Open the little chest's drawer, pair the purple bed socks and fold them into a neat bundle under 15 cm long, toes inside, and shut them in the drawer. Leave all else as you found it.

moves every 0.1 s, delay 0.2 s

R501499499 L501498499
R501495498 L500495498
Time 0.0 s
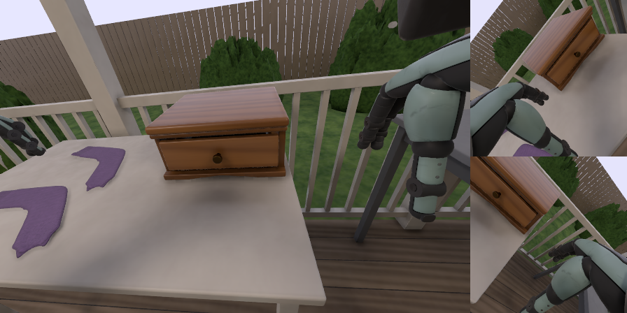C532 R534527284500600500521500598081t513490603i518589604m503590605e598500237 L425523292500600500479500402081t513510603i518411604m503410605e371525238 E514506

R500487496501500500500e499487493 L500487496501500500500e500490499
R500479495e498474488 L501479495e499479494
R500472494e497468486 L501472493501500500500e499470491
R500471496501500500500e496470488 L500470495501500500500e501468493
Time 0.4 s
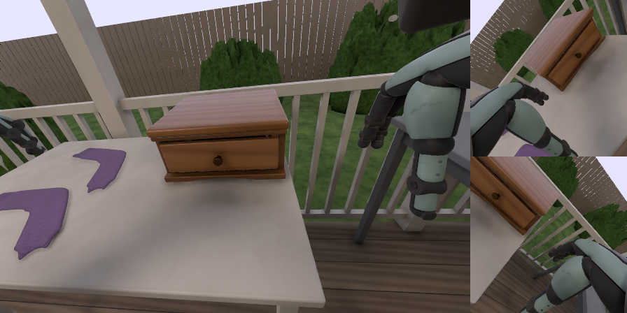C531 R535528286500600501521499598081t513490603i518589604m503590605e598500236 L425523294500600501479501402081t513510603i518411604m503410605e371527240 E514506

R501474500e496474491 L501473499e501470494
R501479501e497476493 L501478501e500472493
R501482501e498477493 L501481501e499472491
R501480500e497477493 L501480499e499471490
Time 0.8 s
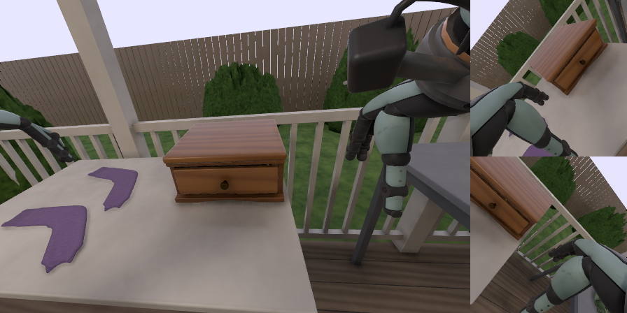C526 R537532295501600501522499597081t513490603i518589604m503590605e598502240 L428528303500600501478501402081t513510603i518411604m503410605e373529247 E514506

R501480499e497477493 L501479498e500471491
R501482499e497479494 L501481499500500500500e500472492
R501483501500500500500e497480495 L501483501e500472493
R502486502499500500500e497481496 L502486502e500472492
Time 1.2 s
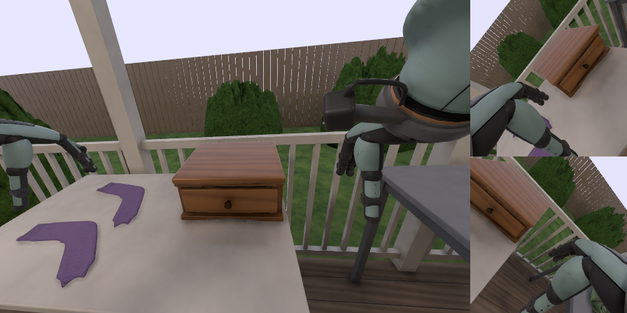C523 R539537303501600501522499597081t513490603i518589604m503590605e599505244 L430533312500600501478501403081t513510603i518411604m503410605e375530251 E514506

R502492501e499484497 L502491502499500500500e499475492
R501498501500500501500e500493500 L501497501
R501501500
hold
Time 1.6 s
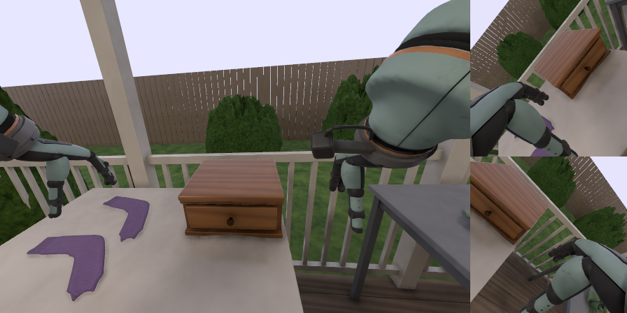C520 R541545310500600500523500597081t513490603i518589604m503590605e600509248 L432540319500600500477500403081t513510603i518411604m503410605e376531255 E514506

L501497499
hold
hold
B500504499
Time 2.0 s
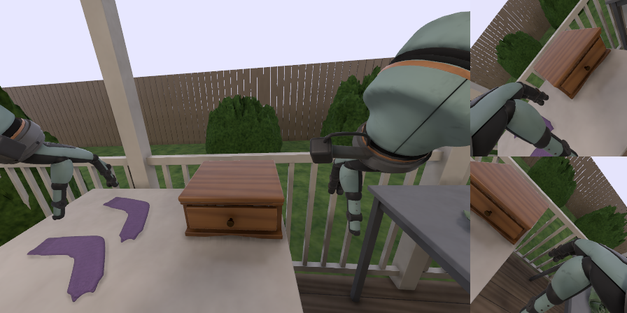C520 R541545310500600500523500597081t513490603i518589604m503590605e600509248 L432540319500600500477500403081t513510603i518411604m503410605e376531254 E514506

B500510498
B499517498
B499523497
B499529496
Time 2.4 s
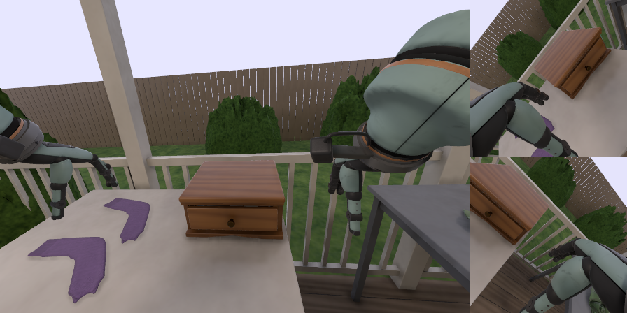C520 R540545310499600500523500597081t513490603i518589604m503590605e598509248 L431540319500600500477500403081t513510603i518411604m503410605e374531254 E514506

B499534495
B499540494
B499545493
B499550493
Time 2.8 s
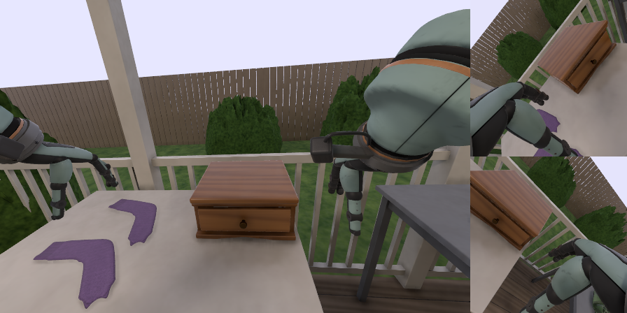C520 R541545310500600500523500597081t513490603i518589604m503590605e599509248 L432540319500600500477500403081t513510603i518411604m503410605e375531255 E514506

B499554492
B498558491
B498561491
B498564491
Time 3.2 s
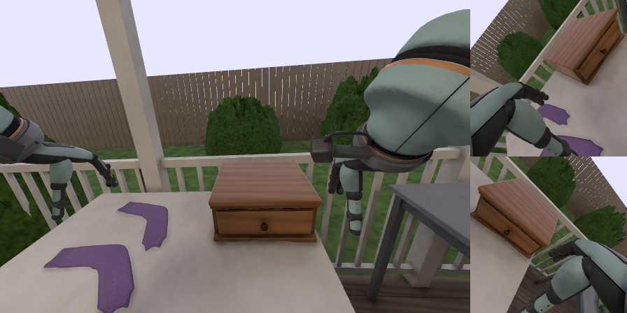C520 R541545310500600500523500597081t513490603i518589604m503590605e599509248 L432540319500600500477500403081t513510603i518411604m503410605e375531254 E514506

R500498499 B499568490
B499570489
B498570489
B498571490
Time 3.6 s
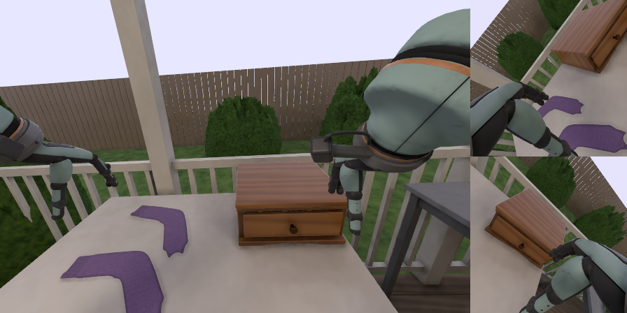C520 R541545310500600500523500597081t513490603i518589604m503590605e599509248 L432540319500600500477500403081t513510603i518411604m503410605e375531255 E514506

B498572490
B498572489
B498571489
B499570490
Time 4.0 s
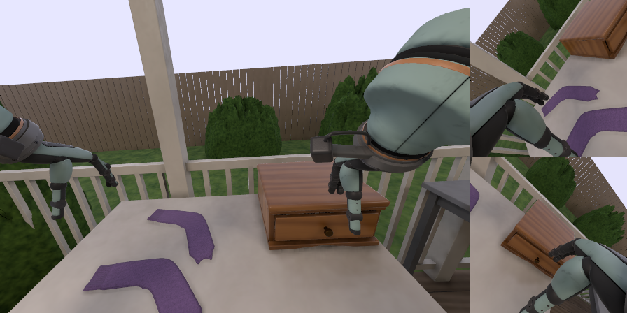C520 R541545310500600500523500597081t513490603i518589604m503590605e600509248 L432540319500600500477500403081t513510603i518411604m503410605e376531254 E514506

B499568490
B498565490
B498562491
B499559491
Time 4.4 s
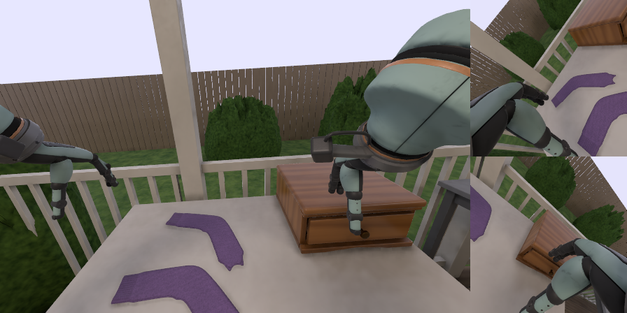C520 R541545310500600500523500597081t513490603i518589604m503590605e600509247 L432540319500600500477500403081t513510603i518411604m503410605e376531254 E514506

B499555492
B499551493
B499546493
B499541493
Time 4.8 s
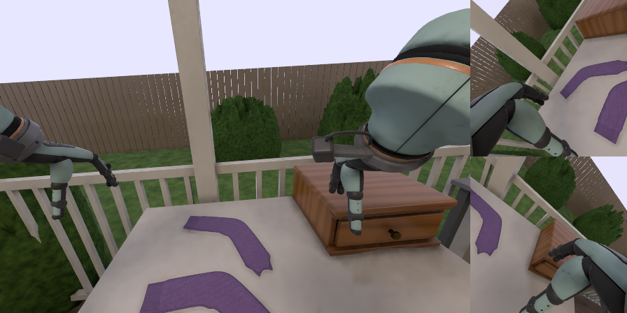C520 R541545310500600500523500597081t513490603i518589604m503590605e603509247 L432540319500600500477500403081t513510603i518411604m503410605e379531253 E514506

B499536495
B499530496
B499524496
B499518497
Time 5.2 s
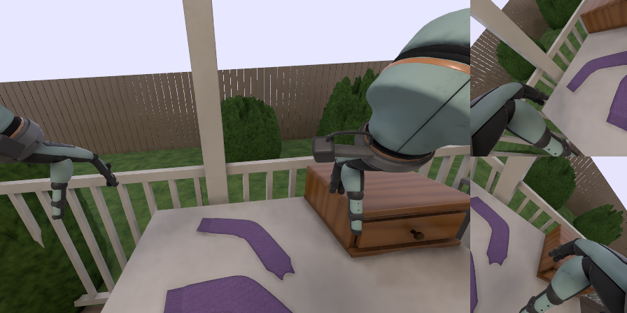C520 R541544309500600500523500597081t513490603i518589604m503590605e601509247 L432540319500600500477500403081t513510603i518411604m503410605e377531254 E514506

B499512498
hold
hold
hold
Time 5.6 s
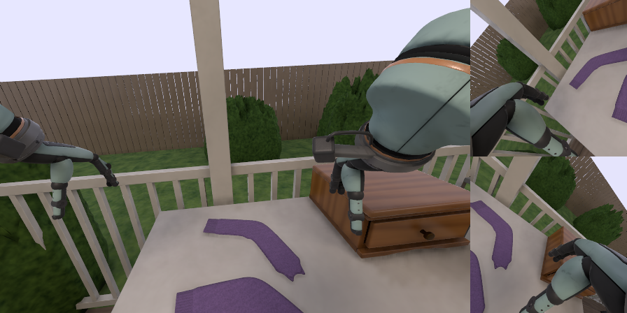C520 R541544309500600500523500597081t513490603i518589604m503590605e601509247 L432540319501600500477500403081t513510603i518411604m503410605e377531254 E514506

hold
hold
hold
E496512
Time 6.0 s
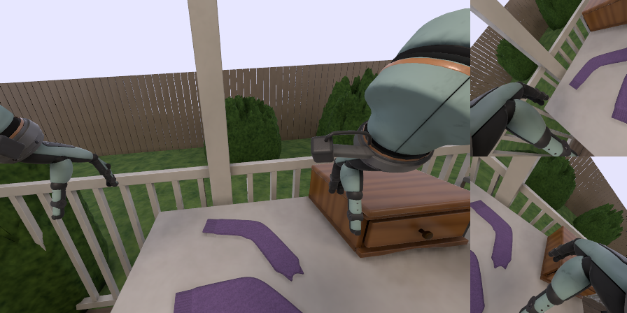C520 R541545310500600500523500597081t513490603i518589604m503590605e599509248 L432540319500600500477500403081t513510603i518411604m503410605e375531254 E514506

E487538
E476571
E468597
E465607
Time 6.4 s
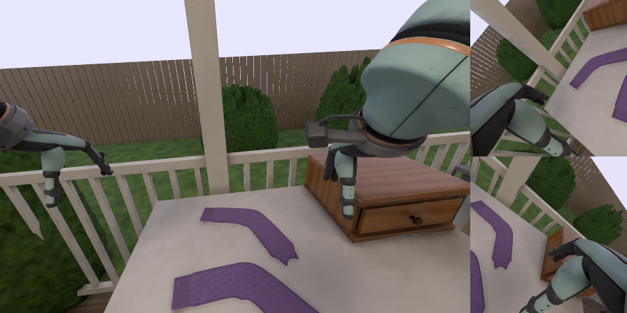C528 R537541312500600500519500598081t513490603i518589604m503590605e599506253 L428536316500600500482500402081t513510603i518411604m503410605e375528250 E511514

E468597
E477568
hold
hold
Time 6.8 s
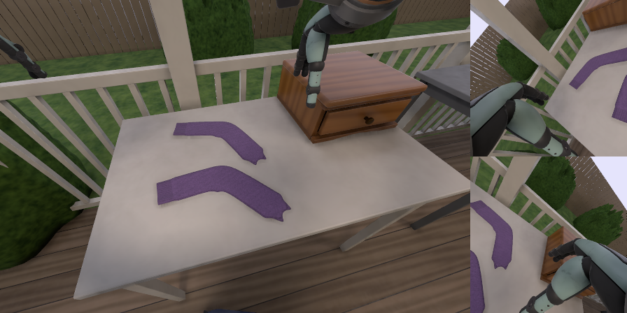C553 R526532321500600500506500600081t513490603i518589604m503590605e594496270 L417527311500600500494500400081t513510603i518411604m503410605e373519238 E503538

hold
hold
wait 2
R503500500500501500500
R513504504500505502500t500506501i500494501m500494500
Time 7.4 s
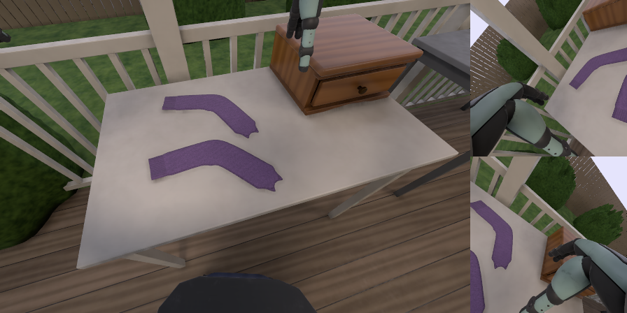C556 R524531322500600500504500600081t513490603i518589604m503590605e594496272 L415527310500600500496500400081t513510603i518411604m503410605e372518236 E502541

R525509510500509504500t500511501i500489501m500488500
R537515515500514506500t500511501i500487501m500488500
R545520519501517508500t500512500i500489500m500488500
R550522522502519508500t500511500i500489500m500488500
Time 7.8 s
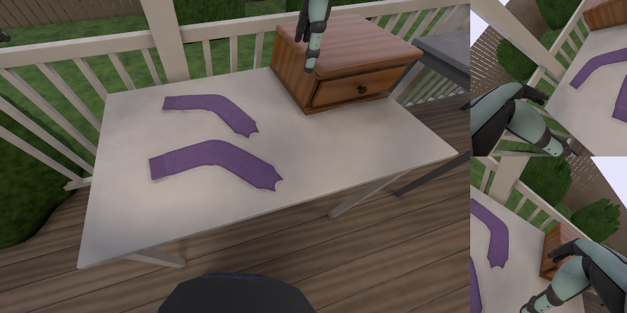C556 R531535325496600500514501599071t513497605i518580606m503581605e600500271 L415527310500600500496500400081t513510603i518411604m503410605e373518237 E502541

R552523522502521508500t500512500i500490500m500488500
R553524522503522508500t500505500i500498500m500498500
R553523523504521508500t501515498i500492499m500496499
R553523523504521507500t500502500i500498500m500498500
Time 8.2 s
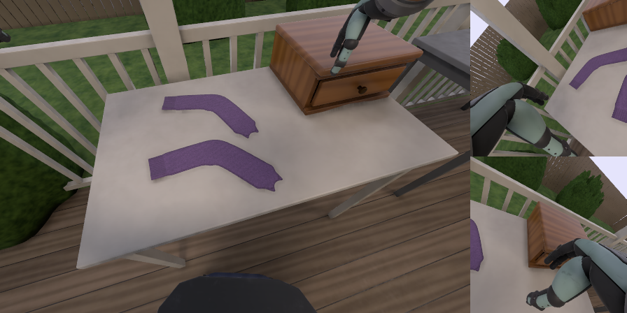C556 R553545335484598506543502590044t513511605i518567606m503567605e611509266 L415526310500600500496500400081t513510603i518411604m503410605e372518236 E502541

R553524522505521507500t500507499i500493499m500495499
R552524522506522507500t500496500i500501500m500499500
R552524523506522506500t500497500
R551523523507521505500
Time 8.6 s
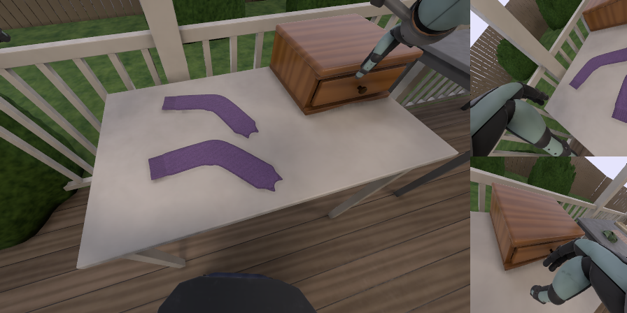C556 R579558348475595520572504569033t513518604i518562605m504564605e618517262 L415526310500600500496500400081t513510603i518411604m503410605e372518236 E502541

R551523522508521505500
R548522521508520504500
R543520519507519503500
R535516516506516503500
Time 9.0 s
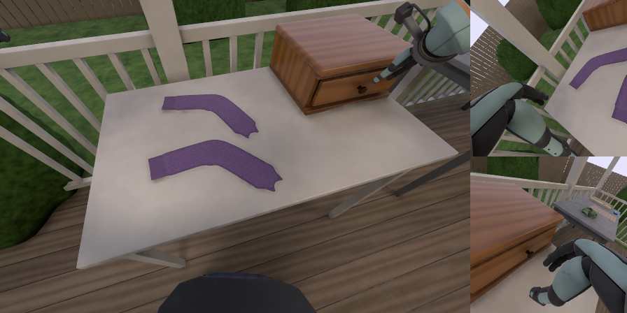C556 R599567357476591535588505547038t513514604i518564605m503565605e620524262 L415526310500600500496500400081t513510603i518411604m503410605e372518236 E502541

R525511512505512502500
R513505506
hold
hold
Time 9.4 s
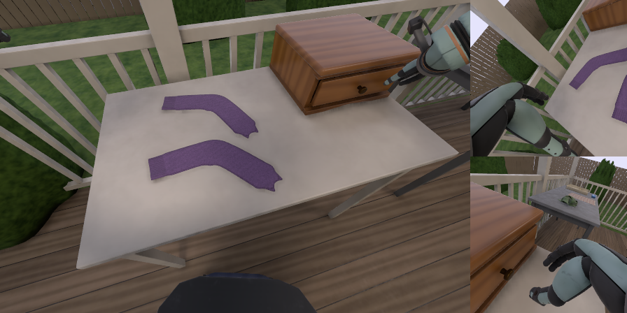C556 R613574364482587546596506527038t513514604i518564605m503565605e620528265 L415526310500600500496500400081t513510603i518411604m503410605e372518236 E502541

R499498499
hold
hold
R500497499
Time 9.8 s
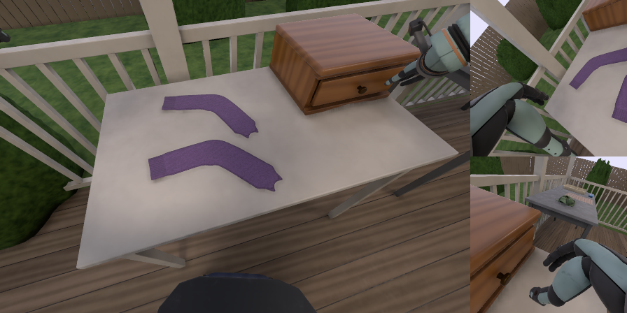C556 R613574364482587547596505527038t513514604i518564605m503565605e620528265 L415526310500600500496500400081t513510603i518411604m503410605e372518236 E502541

hold
R499497498501501500500
hold
R500499499500500500500
hold
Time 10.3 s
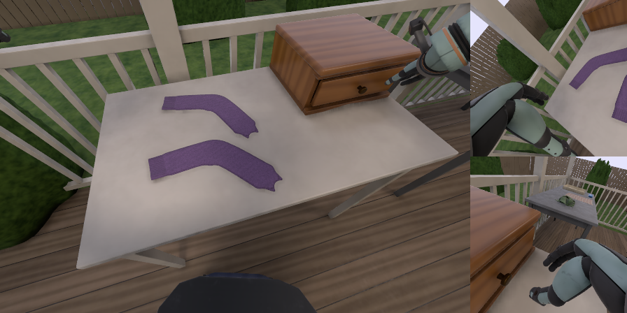C556 R613574364482586547596505527038t513514604i518564605m503565605e620528265 L415526310500600500496500400081t513510603i518411604m503410605e372518236 E502541

R499502503t500502500i500499500
R497508511t500507500i500496500m500498500
R495516519t500502500i500499500m500500501
R493522526t500499500m500499500
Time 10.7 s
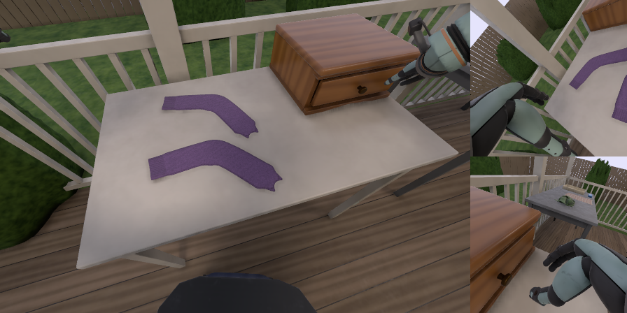C556 R613575365482586547596505527037t513515604i518564605m503565605e618529268 L415526310500600500496500400081t513510603i518411604m503410605e372518236 E502541

R493523526
R494520521
R495516515
R496512511
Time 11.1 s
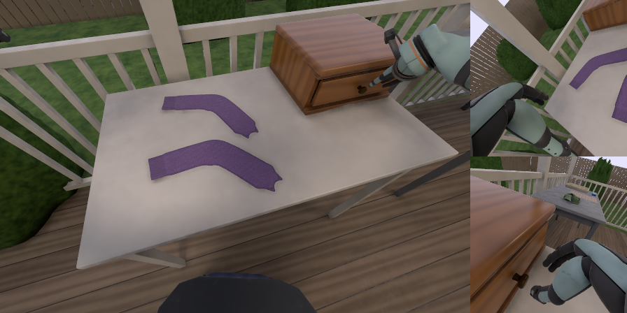C556 R610585376482587547596505527035t513516604i518563605m504564605e611536277 L415526310500600500496500400081t513510603i518411604m503410605e372518236 E502541

R497511508
R498511507
R498508505t500504500i500495500m500496500
R499504502
